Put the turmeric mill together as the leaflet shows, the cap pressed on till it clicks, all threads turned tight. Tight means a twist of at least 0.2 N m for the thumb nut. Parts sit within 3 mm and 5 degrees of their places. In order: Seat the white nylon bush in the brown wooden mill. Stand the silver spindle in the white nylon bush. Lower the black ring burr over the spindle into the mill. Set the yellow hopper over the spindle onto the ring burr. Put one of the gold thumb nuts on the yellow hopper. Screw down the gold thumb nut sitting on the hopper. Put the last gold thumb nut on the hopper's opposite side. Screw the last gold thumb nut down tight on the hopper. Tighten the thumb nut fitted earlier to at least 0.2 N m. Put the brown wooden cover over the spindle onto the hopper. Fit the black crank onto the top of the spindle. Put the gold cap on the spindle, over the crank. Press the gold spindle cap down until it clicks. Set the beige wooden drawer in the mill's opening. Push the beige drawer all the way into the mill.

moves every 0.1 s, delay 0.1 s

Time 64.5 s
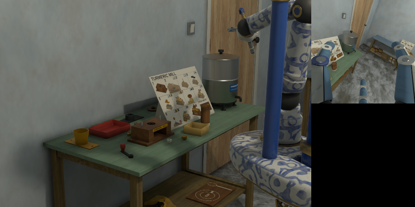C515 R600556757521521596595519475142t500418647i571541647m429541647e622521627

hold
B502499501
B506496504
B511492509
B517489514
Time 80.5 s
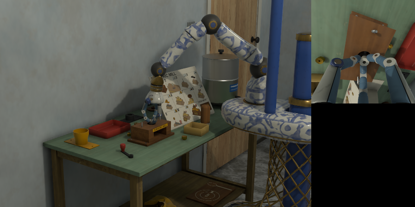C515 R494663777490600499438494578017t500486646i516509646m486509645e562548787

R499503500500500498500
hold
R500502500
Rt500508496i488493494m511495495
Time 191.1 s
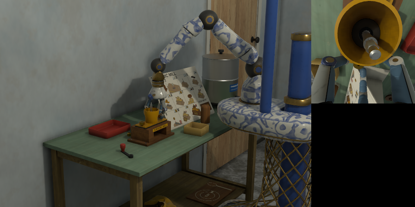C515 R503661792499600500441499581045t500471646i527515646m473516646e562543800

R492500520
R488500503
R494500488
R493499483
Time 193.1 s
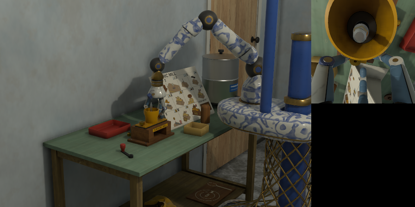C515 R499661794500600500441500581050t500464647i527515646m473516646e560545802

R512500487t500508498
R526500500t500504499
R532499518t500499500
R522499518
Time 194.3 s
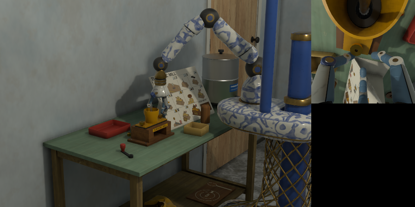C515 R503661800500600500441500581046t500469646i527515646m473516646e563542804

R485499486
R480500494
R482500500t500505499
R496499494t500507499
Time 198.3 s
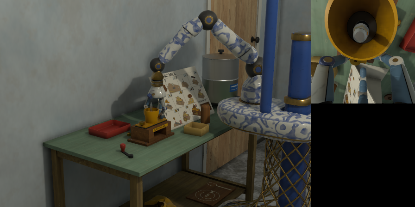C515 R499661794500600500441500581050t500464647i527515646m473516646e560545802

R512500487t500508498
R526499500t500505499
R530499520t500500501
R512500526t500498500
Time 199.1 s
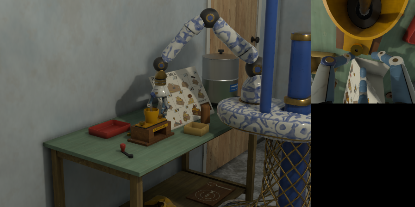C515 R503661800500600500441500581046t500470646i527515646m473516646e563542804

R485500486
R480500494
R481500499t500505499
R495499493t500507499
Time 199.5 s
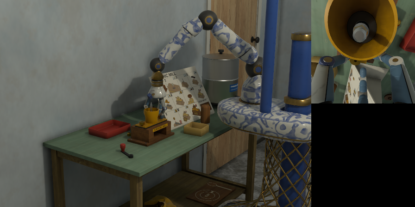C515 R499661794500600500441500581050t500463647i527515646m473516646e560545801

R512500487t500508498
R527499500t500505499
R532499518t500500501
R521500517t500498500
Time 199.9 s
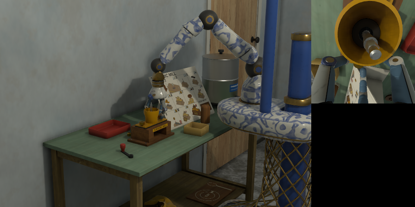C515 R503661792499600500441499581045t500471646i527515646m473516646e562543800

R507500506t500498500
Rt500499500
hold
R498500501
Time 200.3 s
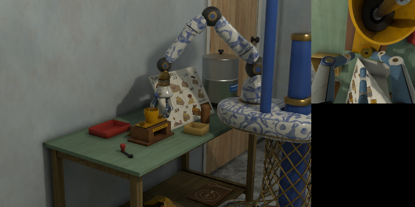C515 R508661797499600500441499581046t500469646i527515646m473516646e565540802

R491500509
R485500514
R488500503
R494500488
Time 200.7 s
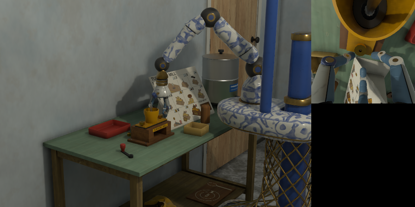C515 R505661800500600500441500581046t500469647i527515646m473516646e563542804

R492499483
R485499486
R480500494
R482500500t500505499
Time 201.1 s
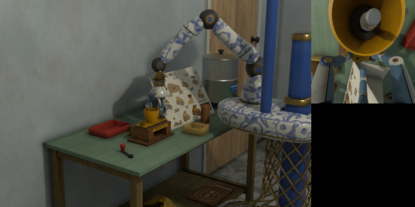C515 R501661795500600500441500581049t500464648i527515646m473516646e561544801

R496499494t500507498
R512500487t500508498
R526499500
R530499519t500500501e517484513
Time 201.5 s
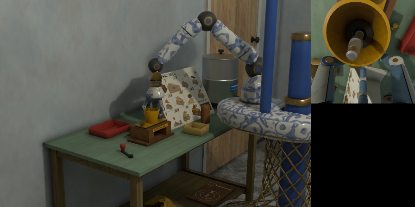C515 R499661792500600500441500581046t500470646i527515646m473516646e560545800

R513500526t500498500
R492500520t500498500
R488500503t500499500
R494500488
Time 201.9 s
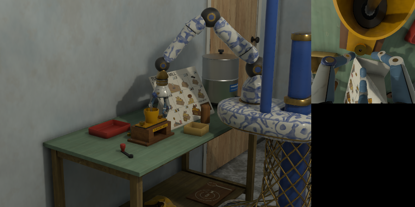C515 R504661800499600500441499581046t500470646i527515646m473516646e563542805

R493500483
R485500485
R480500494
R482500500
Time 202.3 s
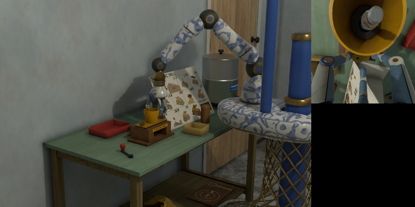C515 R501661795500600500441500581049t500465647i527515646m473516646e561544802

R495499494t500507498
R512500487t500508498
R526499500
R530499519t500500501
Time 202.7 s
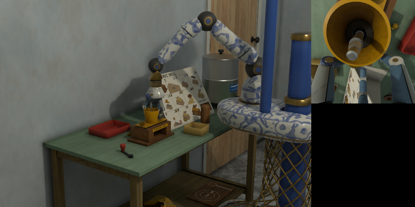C515 R499661791500600500441500581046t500470646i527515646m473516646e560545800

R513500526t500498501
R492500520
R488500503
R494500488
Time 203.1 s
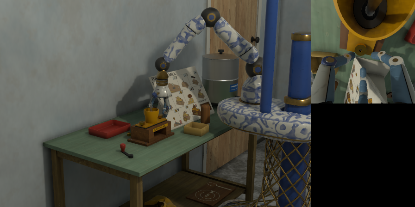C515 R505661800499600500441500581046t500470647i527515646m473516646e563542804

R493500484
R485499485
R477499489t500497500
R479501498t500504499
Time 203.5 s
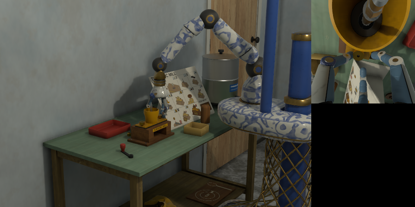C515 R502660795500600500441500580049t500464648i527515646m473516646e561544802

R495500494t500507498
R513499487
R526499499t500504499
R530500518t500501500
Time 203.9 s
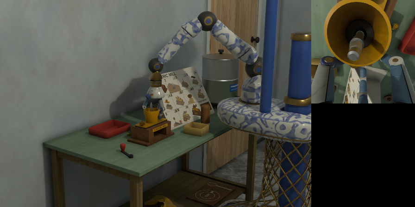C515 R499661791500600500441500581046t500469646i527515646m473516646e560545800

R519500520t500500501
R503500512
R495500507t500499500
R495500506
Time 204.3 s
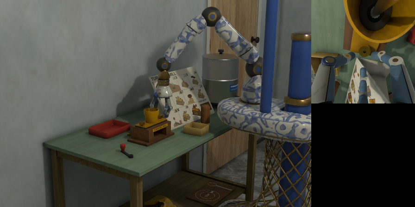C515 R507661798499600500441499581046t500470647i527515646m473516646e565540803

hold
R499500501
hold
hold
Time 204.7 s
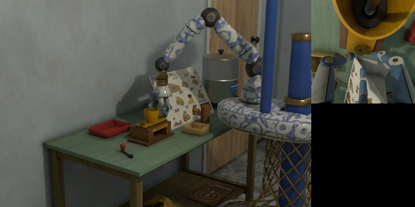C515 R506661799499600500441500581046t500469646i527515646m473516646e564541804

hold
R497499500
R494499499
R492500498
R491500498
R490500497
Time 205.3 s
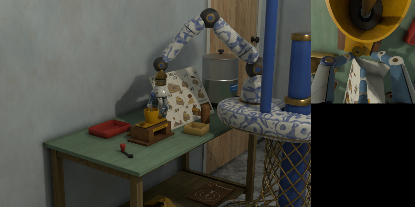C515 R504661799500600500441500581047t500468646i527515646m473516646e563542804

R488500495t500502500
R486500494t500505499
R486500494t500507499
Rt500512498
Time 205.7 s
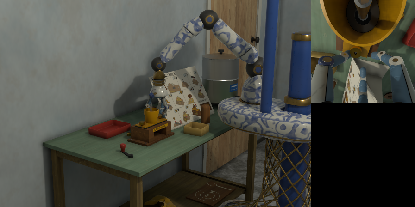C515 R502661799501600500440500580052t500460648i527515646m473516646e561544804

R491500499t500516497
Rt500519496
Rt500521496
Rt500523495
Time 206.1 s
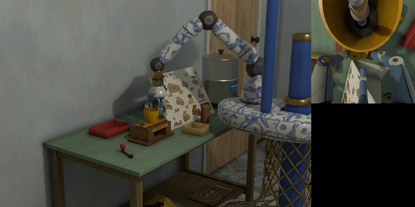C515 R501661797501600500439501580054t500458648i527515646m473516646e560545803

R490499499t500525494
R487499497t500526493
R486499495t500527492
R488499496t500529492
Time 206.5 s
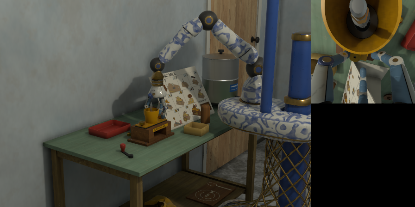C515 R500661796501600500439501579053t500459648i527515646m473516646e560545803

R492499496t500529491
R500500498t500525491
R502498499
R503495499
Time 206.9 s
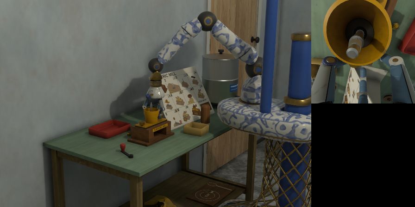C515 R498661792500600500441500581044t500473646i527515646m473516646e559545801

R502491501t500515493
R501487503t500511494
R503488507t500509495
R507492510t500502499
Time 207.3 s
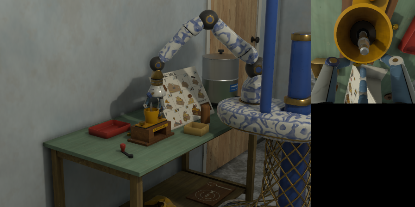C515 R499658792499600500441500581038t500481643i527515646m473516646e562543800

R510496511t500487505
R512499514t500484506
R510504513t500488504
R507509509t500494502
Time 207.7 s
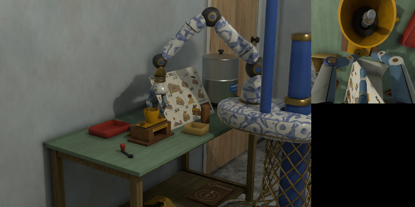C515 R503656797499600500441499581042t500475645i527515646m473516646e565540802

R504511505
R501510502
R500506501
hold
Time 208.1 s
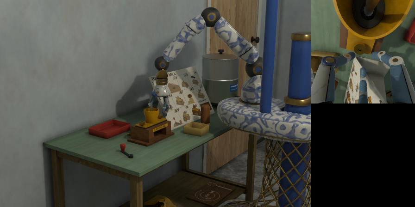C515 R505660799499600500441500581046t500469647i527515646m473516646e564541804

hold
R500500500
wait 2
R498499499
R496500499
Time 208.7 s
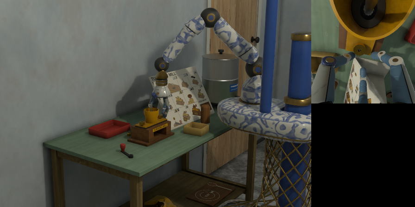C515 R505661799499600500441500581046t500469647i527515646m473516646e564541804

R493500498
R491500498
R490499497
R488499496
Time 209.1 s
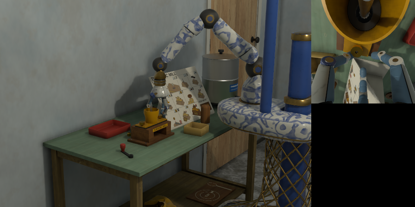C515 R503661799500600500441500581048t500467647i527515646m473516646e562543803

R487500494t500504499
R486500493
Rt500509498
R488499495t500512497
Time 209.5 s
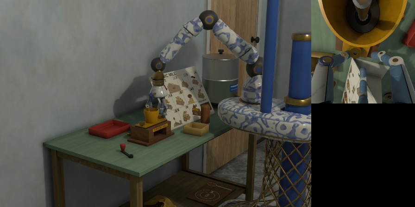C515 R502661799502600500439501579052t500461648i527515646m473516646e561544803

Rt500514497
Rt500515496
Rt500516496
R486499493t500518496
R484499491t500519495
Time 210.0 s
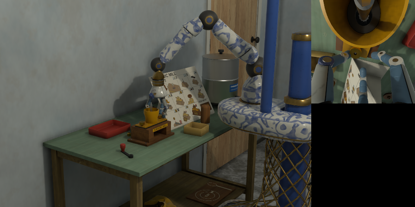C515 R502661799502600500438501579051t500462648i527515646m473516646e561545803

R484499489t500519495
R483499487t500520494
R484498488t500521494
R490499493t500522493e499501499
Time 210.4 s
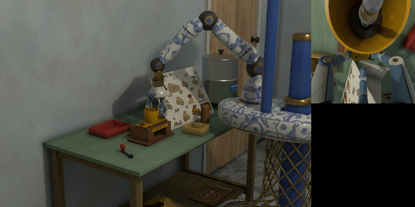C515 R501661795501600500438501578050t500463648i527515646m473516646e560545802

R500500498t500518494
R503499498t500512496
R503497498t500510497
R503494499t500506497
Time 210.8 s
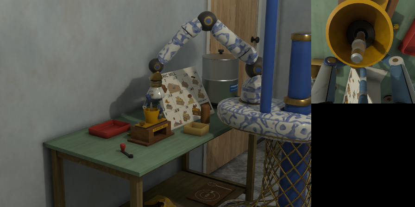C515 R498661792500600500441500581041t500477645i527515646m473516646e560545801

R502490501t500503498
R501488503t500500499
R504490506t500497501
R507494509t500492503
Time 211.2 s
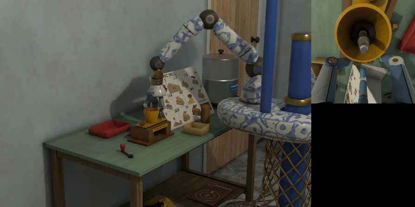C515 R499658792499600500441499581039t500480643i527515646m473516646e562543801

R511497513t500491503
R512500515t500493502
R510504513t500496501
R507509508
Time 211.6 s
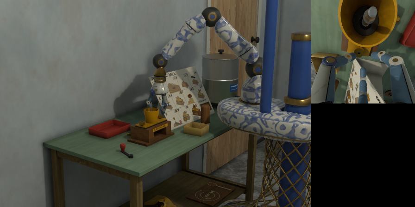C515 R504656797499600500441499581045t500471646i527515646m473516646e565540803

R503511505
R500510502
hold
R500501500
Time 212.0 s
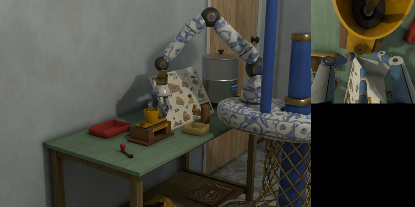C515 R505660799499600500441500581046t500470646i527515646m473516646e564541804

hold
hold
hold
R501500499500505500500
R501500499500509500500
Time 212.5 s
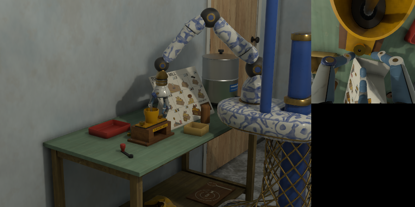C515 R505661799499600500442500581046t500470646i527515646m473516646e564541804

R501500499500510500500
R500499498500509500500
R496499498500506500500
R492500499
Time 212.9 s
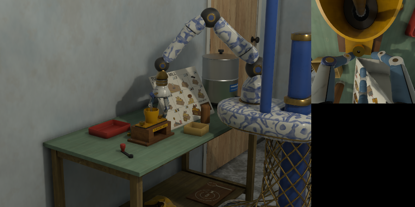C515 R505661799500600500454500589046t500470646i527515646m473516646e564541803

R490500500
R487500499
R486500498
R485500497t500506499
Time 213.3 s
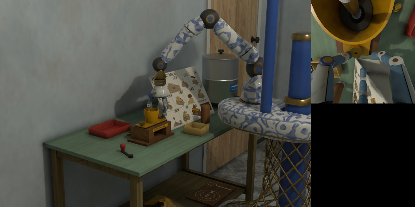C515 R504661799501600500454500589050t500463648i527515646m473516646e562543803

Rt500510498
Rt500513497
Rt500515497
Rt500517496
R488499499t500518496
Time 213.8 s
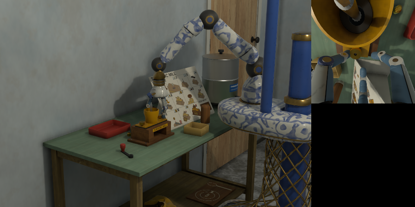C515 R503661798502600500452501588052t500460648i527515646m473516646e561544802

R485499497t500519495
R483499495t500520495
R482499493t500522494
R482499492t500523494
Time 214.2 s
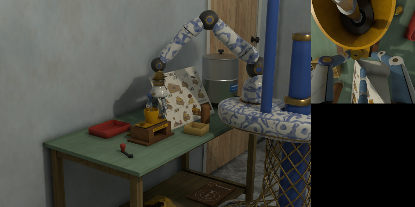C515 R503661798503600500451501587051t500461648i527515646m473516646e561544802

R483499491t500524493
R493500497t500524492
R501499499
R502499498
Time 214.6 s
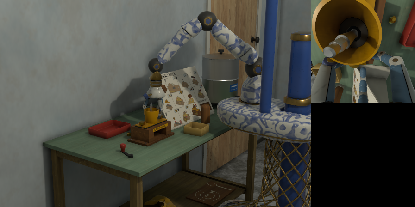C515 R499661793500600500454500589043t500473646i527515646m473516646e559545800

R502497498t500512495
R502494499t500508497
R501490501t500505498
R501488503t500503499
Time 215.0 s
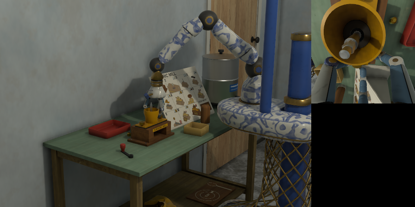C515 R499660792500600500455500589040t500479644i527515646m473516646e560544799

R505490506t500499500
R509494509t500493502
R513497511t500489503
R514499513t500491503
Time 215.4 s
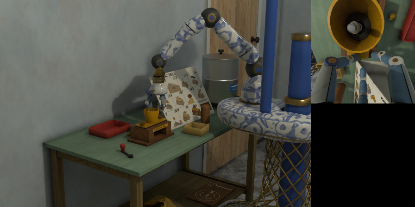C515 R502656795499600500455500589041t500477644i527515646m473516646e564541800

R511504511
R507509507
R503511504t500499500
R501509502
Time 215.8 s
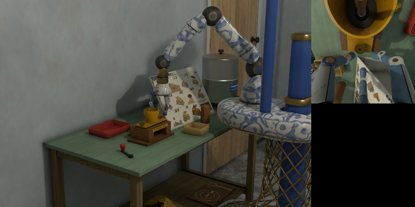C515 R506659799500600500455500589046t500470647i527515646m473516646e565539802

R500506501
R500502500
hold
hold
hold
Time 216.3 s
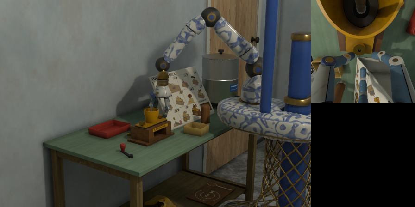C515 R507661799500600500455500589046t500469646i527515646m473516646e564541802

R500491500
R500480500
R499469499500499501500
R496461497500497501500
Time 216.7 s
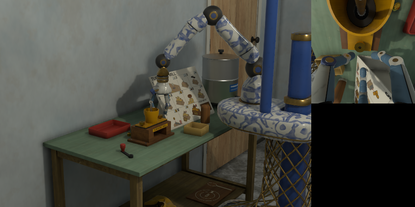C515 R506655799499600500455499589046t500469646i527515646m473516646e566539802

R490457490500492504500
R483458482500488507500
R477464474501486507500
R473473468501484506500
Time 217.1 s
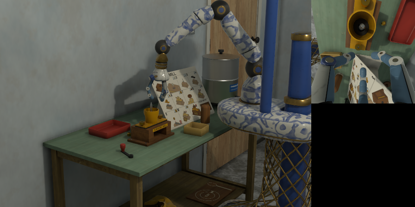C515 R501637793491600500443495582046t500469646i527515646m473516646e574532801

R471485463501482504500
R470495460501482501500
R472509461501483498500
R474521466501483496500
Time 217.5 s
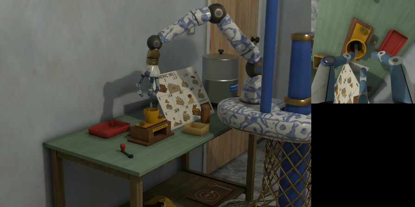C515 R488632777488599499424492564046t500469646i527515646m473516646e569536796

R481531479502485494500
R489538491502488493500
R495540499501491495500
R499538503500493497500
